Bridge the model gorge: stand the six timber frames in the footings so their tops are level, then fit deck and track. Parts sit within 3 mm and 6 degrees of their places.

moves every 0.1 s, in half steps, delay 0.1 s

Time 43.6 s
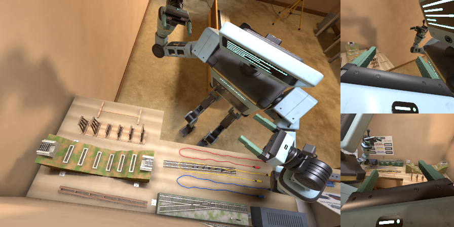C561 R525614416507507400402482492110e512686473 L581612304427507568568508573110e657677267

hold
B502498500
B508492500
B516485501
B523478501
B528472501
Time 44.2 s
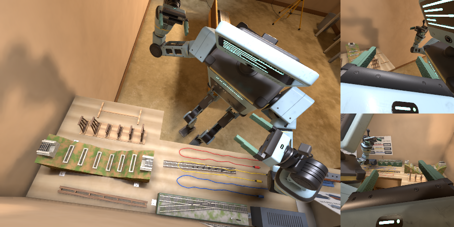C561 R520614416507507400402481492110e508686473 L576612304426506567568508573110e652677268

B532469501
B533468502
B533468502
B531470502
B527474501
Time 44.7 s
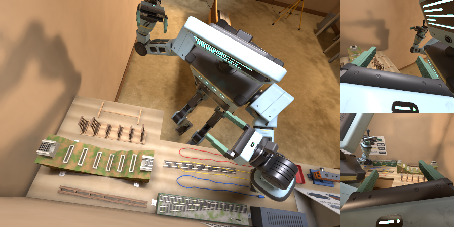C561 R495614416507507401402482492110e484686473 L552612304426507567567508574110e630677268

B520480501
B513487500
B506495500
hold
hold
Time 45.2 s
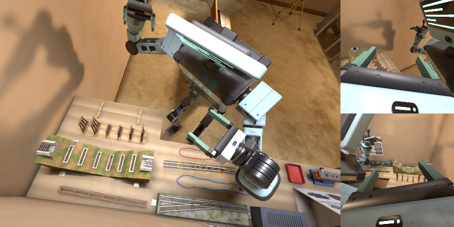C561 R483614416508507401402482491110e470686473 L540612305426507567567508574110e616677269

hold
hold
hold
hold
hold
hold
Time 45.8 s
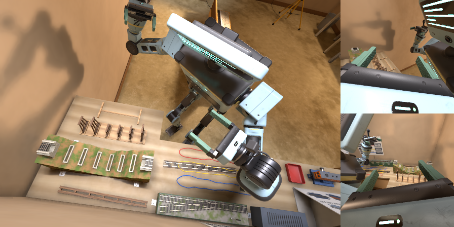C561 R484614416507507401402482491110e470686473 L541612304426507567567508574110e617677268

R498500497
R495502493500500497500
R493502487502500496500e497500495
R490504483503500493500e493498487
R487504478503502493500e493500487
R485506472504502492500e493500487
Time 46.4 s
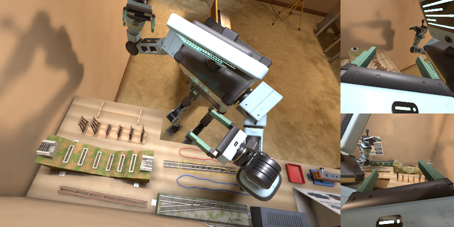C561 R483614414508508401402485491110e470686472 L541612304426507567567508574110e617677268

R484508467505502489500e492498486
R482510461506502488500e491500484
R480512455506502488500e490498480
R481514450508502487500e489498478
R483516446508502487500e488498477
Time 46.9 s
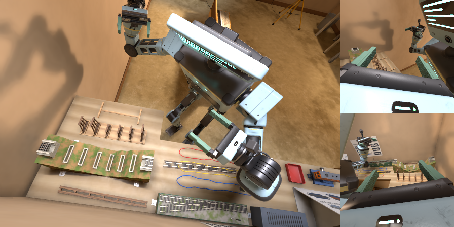C561 R478617404507512401400495492110e467686468 L541612304426507567567508574110e617677268

R483520441509502489500e490498475
R485522437511502487500e489498474
R487524433511504487500e487496472
R490528431511504487500e488496469
R493532429512504489500e488496467
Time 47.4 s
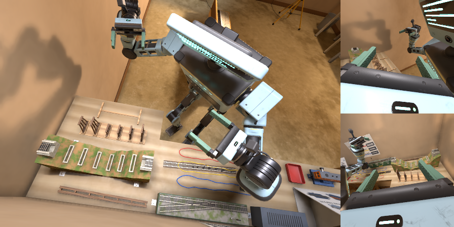C561 R474622388508520402400507494110e464685461 L541612304426507567567508574110e617677268

R498534428513504491500e488494467
R502536427514506492500e488492467
R505538425514506492500
R511542426514504495500
R513544429514504495500
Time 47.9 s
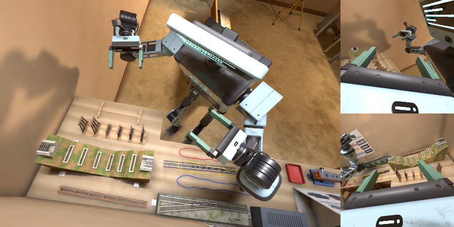C561 R474631368506532405401516499110e461683452 L541612304426507567567508574110e617677268

R516546432513506498500e491490467
R520546434513506501500e491488470
R522548438513504501500e492488469
R524548444511504502500e493488470
R524548448511504505500e493488473
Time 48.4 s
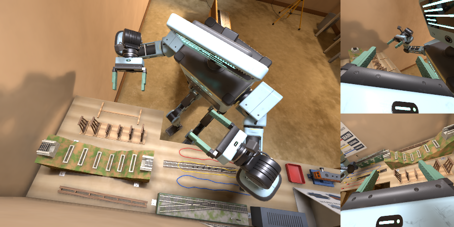C561 R479643349503543410402518505110e459680442 L541612304426507567567508574110e617677268

R525546453511504505500e495486472
R526546457509504506500e496486473
R526546461507502507500e497488475
R524544465507502507500e495488476
R521542470507502507500e497488478
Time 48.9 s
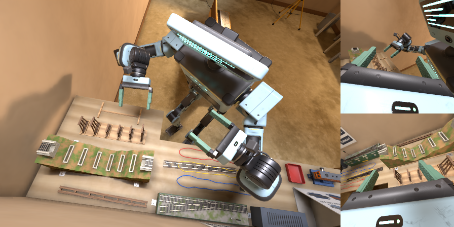C561 R487656337498551414401512509110e457677435 L541612304426507567567508574110e617677268

R521540475507502507500e496486481
R519536479506502508500e497488482
R517532483505500507500e500492486
R517530486503500505500e499494488
R513526488503500505500e497492490
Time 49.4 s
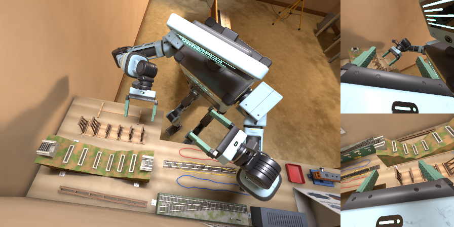C561 R492666330493556417401505511110e456674430 L541612304426507567567508574110e617677268

R510522490502500506500e499494491
R507518493e501498494
R507512495502500503500e498494494
R506508498
R502504499
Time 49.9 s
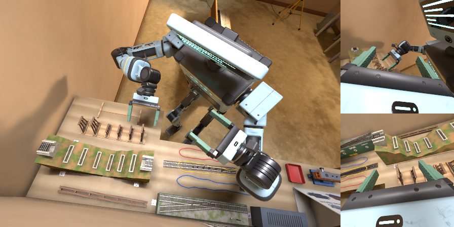C561 R495672328491558419401500511110e456672428 L541612304426507567567508574110e617677268

hold
hold
hold
R500500500500500500460
R500500500500500500460
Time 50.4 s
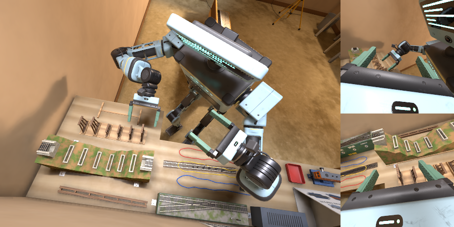C561 R495672327491558419401500511110e456672427 L541612304426507567567508574110e617677268

R500500500500500500460
R500500500500500500460
R500500500500500500460
R500500500500500500469
hold
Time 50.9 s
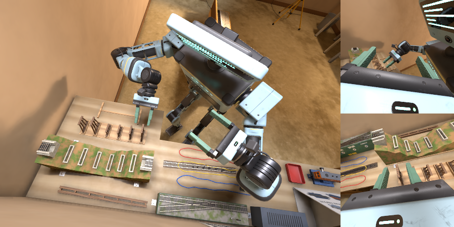C561 R495672327491558419401500511040e456672427 L541612304426507567567508574110e617677268

hold
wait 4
R501512494
R502524489500498500500
R503536483
R502542482500498500500
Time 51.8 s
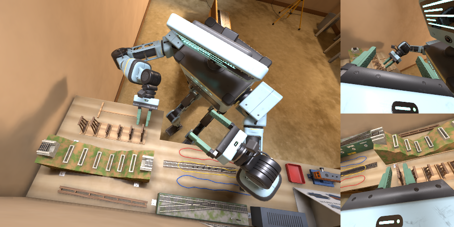C561 R496675326491558419401500511031e457674427 L541612304426507567567508574110e617677268

R503542483
R500536486
R499526488
R500518493
R499510496
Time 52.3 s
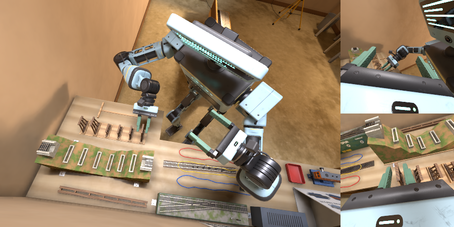C561 R496684322492558419401500510031e459680427 L541612304426507567567508574110e617677268

hold
R500500500
R500498500499498498469
hold
R500500500500500500500
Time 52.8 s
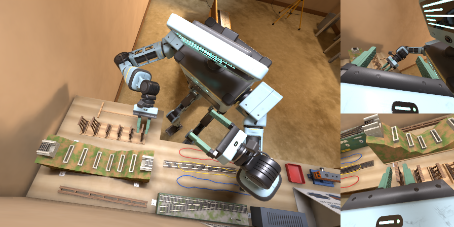C561 R496685321493557418400501509023e460681427 L541612304426507567567508574110e617677268

hold
hold
hold
hold
R500486500e495486496
R499470498e491476491
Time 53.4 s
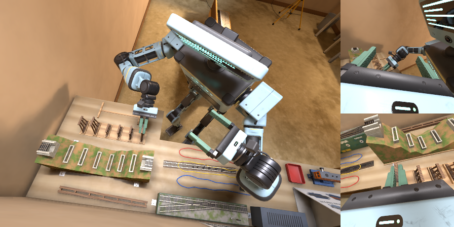C561 R496685321493557418400501509007e460681427 L541612304426507567567508574110e617677268

R493450490
R486438480
R470426472
R453426469
R443438469
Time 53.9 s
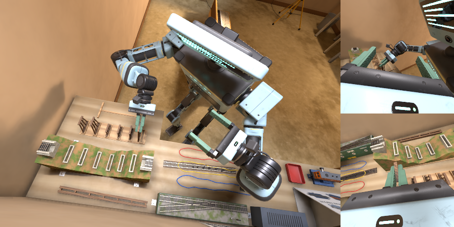C561 R491670317493558419400501509007e457672421 L541612304426507567567508574110e617677268

R437456471
R426478465
R418500458e498490494
R420520447e503498483
R430532437498502501500e510504469
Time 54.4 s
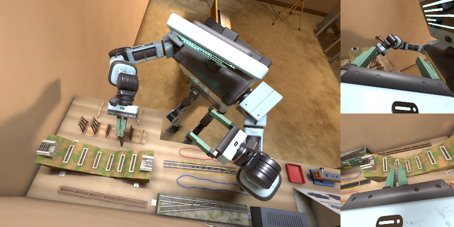C561 R472663306493558419400501509007e456665418 L541612304426507567567508574110e617677268

R446540428
R461542425
R476540436
R488536452
R495530472
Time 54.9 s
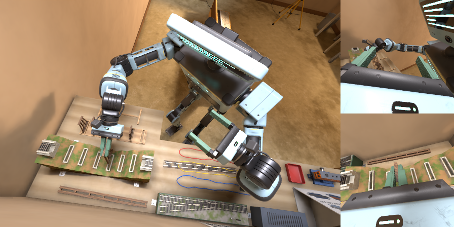C561 R461673288493557419400501510007e460667407 L541612304426507567567508574110e617677268

R498522487
R500512497
R502506499
hold
hold
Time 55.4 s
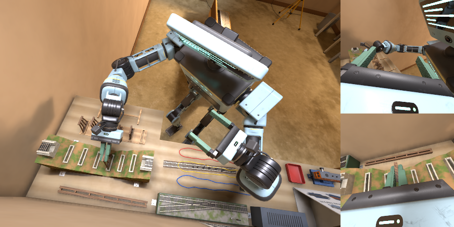C561 R461677285492557418400500510007e462669404 L541612304426507567567508574110e617677268

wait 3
R500508497
R504514495
R502518496500498500500
R502518499
R500518500
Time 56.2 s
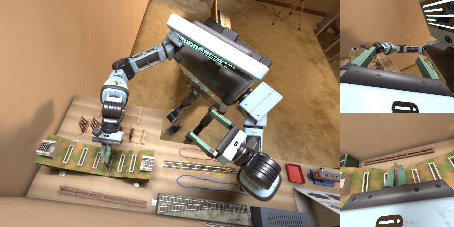C561 R461680284493557418400501509007e462670404 L541612304426507567567508574110e617677268

R501518502
R500508500
hold
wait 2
R500504500503500500523
hold
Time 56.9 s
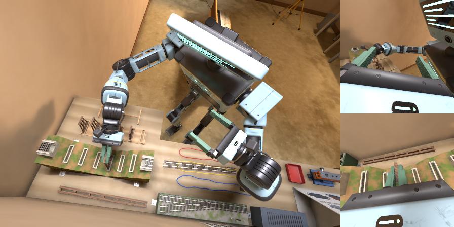C561 R461682284493557418400500509007e463672404 L541612305426507567567508574110e617677268

hold
hold
hold
hold
R503488515
R503474532
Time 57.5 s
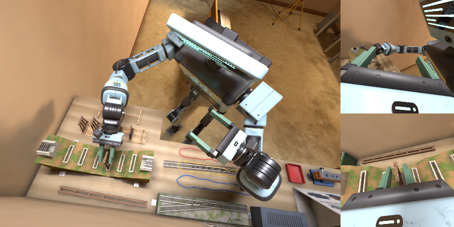C561 R461682284493558419400500509030e463671404 L541612304426507567567508574110e617677268

R500462552
R494458568499500498500
R478466582
R461480590499500498500
R447492592
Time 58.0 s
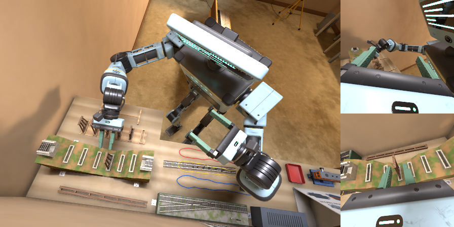C561 R459674299493557418400500509030e457669417 L541612304426506567567508574110e617677268

R440500592497500500500
R437502591e493492596
R440504587e496488591
R445510578
R455520564
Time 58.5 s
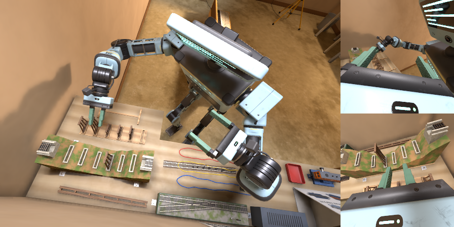C561 R444673323492556417400501510030e454668442 L541612304426506567567508574110e617677268

R472526540
R487528517
R497518502
R500506500498500501500
hold
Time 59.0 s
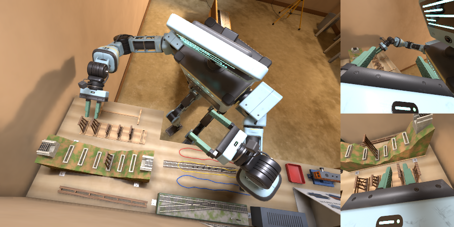C561 R437679333493556417400501509030e456669451 L541612304426507567567508574110e617677268

hold
hold
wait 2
R499514491
R498530484
R498540480
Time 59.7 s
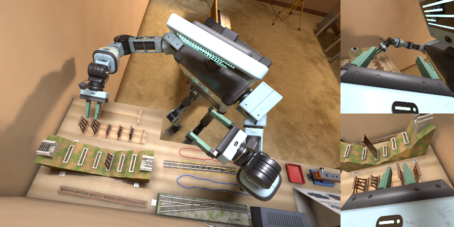C561 R437681332492555417400500509030e456670451 L541612305426507567567508574110e617677268

R496540481
R498534484
R499524488
R498512494
hold
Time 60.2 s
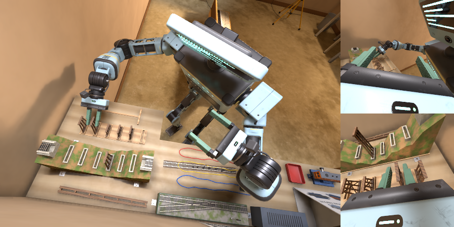C561 R436689327492555417400501509030e457674448 L541612304426507567567508574110e617677268

hold
R500500500500500500470
hold
hold
hold
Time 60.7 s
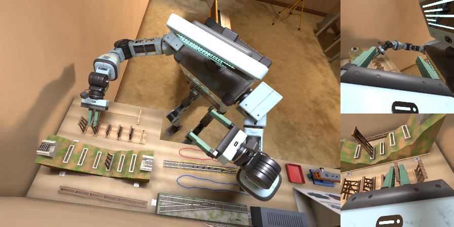C561 R436689327492555417400501510008e457674447 L541612304426507567567508574110e617677268

hold
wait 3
R502484499
R503466498
R516450491
R528442480
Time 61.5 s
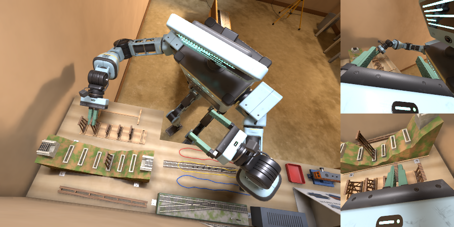C561 R437685327492555417400500510007e456673447 L541612304426507567567508574110e617677268

R540440457
R543444433
R536464410e496480409
R524486399e505486400
R512502393
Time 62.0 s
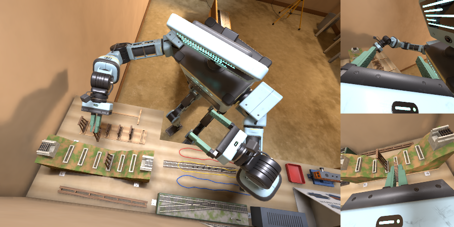C561 R447672310493555417400500509007e455669432 L541612304426507567567508574110e617677268

R504510396
R498514411
R496516432
R495520459
R496520481
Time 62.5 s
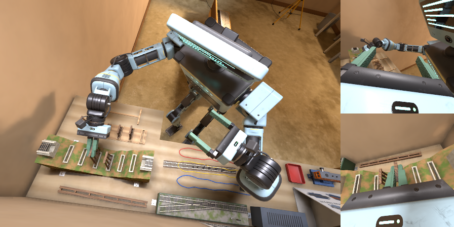C561 R448675287493555417400501509007e460667408 L541612304426507567567508574110e617677268

R497516495
hold
hold
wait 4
R500508500
R498514501
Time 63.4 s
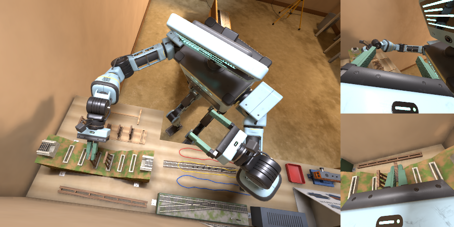C561 R447677286492555417400501509007e461668406 L541612304426507567567508574110e617677268

R498518501
R498518501
R500516500
R500512500
R500508500
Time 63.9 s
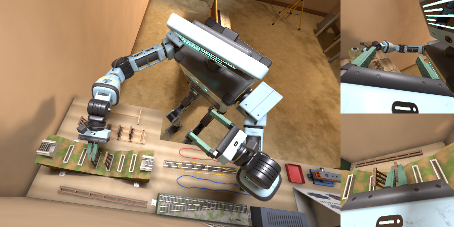C561 R447681286492555417400501509007e461670406 L541612304426507567567508574110e617677268

hold
hold
R500502500502500499523
hold
hold
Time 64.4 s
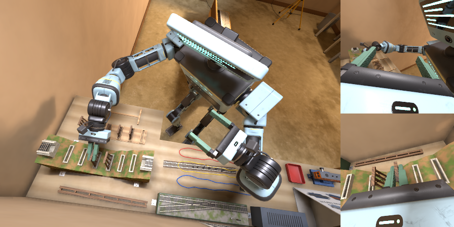C561 R447682286493556417400501509017e461670406 L541612304426507567567508574110e617677268

hold
hold
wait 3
R502488513
R503476532
R501462553
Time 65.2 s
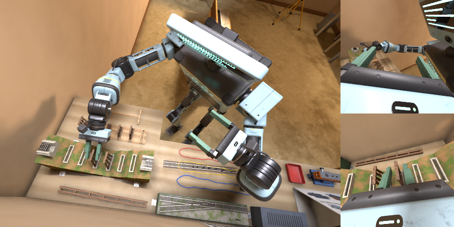C561 R448681288493556417400501509030e461670407 L541612304426506567567508574110e617677268

R494458568
R477470581
R458488589
R443502592
R438510589
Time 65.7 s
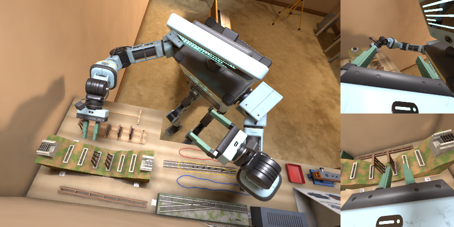C561 R441674308492556417400501510030e456669424 L541612304426506567567508574110e617677268

R437514587
R437514587
R443520578
R452526564
R474530539
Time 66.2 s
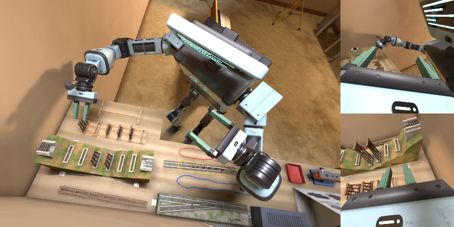C561 R424678330492556417400501509030e455669444 L541612305426507567567508574110e617677268

R489528515
R497518502
R498506501
hold
hold
